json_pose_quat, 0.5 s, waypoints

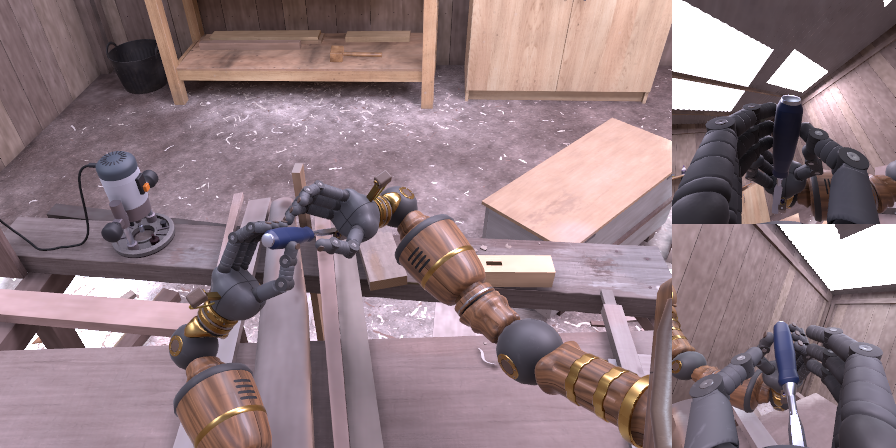R 682 -80 1144, -19 89 42, 92 1 39, 51, tips 0 -35 145, 23 33 146, 0 34 146, -23 34 146. L 674 -19 1160, -18 -69 71, -93 -12 -35, 26, tips 0 25 145, 23 -16 146, 0 -18 146, -23 -18 147. Camera 99 238 1711, 65 -40 -65, -58 -81 -8
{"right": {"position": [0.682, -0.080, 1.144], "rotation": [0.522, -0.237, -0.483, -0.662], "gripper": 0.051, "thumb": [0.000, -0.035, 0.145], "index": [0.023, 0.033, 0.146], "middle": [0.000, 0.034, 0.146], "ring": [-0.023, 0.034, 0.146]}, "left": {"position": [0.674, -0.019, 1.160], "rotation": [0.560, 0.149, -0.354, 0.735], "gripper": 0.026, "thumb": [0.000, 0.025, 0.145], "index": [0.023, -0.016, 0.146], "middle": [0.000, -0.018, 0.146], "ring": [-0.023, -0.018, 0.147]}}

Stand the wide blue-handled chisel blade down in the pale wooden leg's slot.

{"right": {"position": [0.678, -0.115, 1.162], "rotation": [0.484, -0.234, -0.506, -0.674], "gripper": 0.073, "thumb": [0.000, -0.047, 0.145], "index": [0.023, 0.045, 0.146], "middle": [0.000, 0.046, 0.146], "ring": [-0.023, 0.045, 0.146]}, "left": {"position": [0.675, -0.017, 1.160], "rotation": [0.560, 0.149, -0.353, 0.735], "gripper": 0.011, "thumb": [0.000, 0.002, 0.136], "index": [0.023, -0.004, 0.142], "middle": [0.000, -0.005, 0.142], "ring": [-0.023, -0.004, 0.142]}}
